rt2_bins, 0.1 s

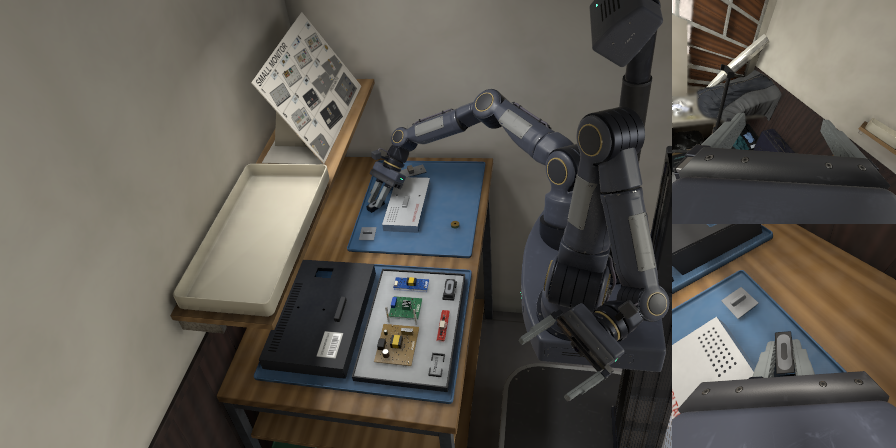R 656 -370 30, 42 57 -71, 81 -59 0, 23. L 116 467 372, 73 68 -7, 66 -67 35, 110. Base. Camera 139 1203 1370, 30 -70 -65, -95 -25 -17

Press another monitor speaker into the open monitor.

0 127 128 134 128 128 128 255 128 128 128 128 128 128 0 128 128 128
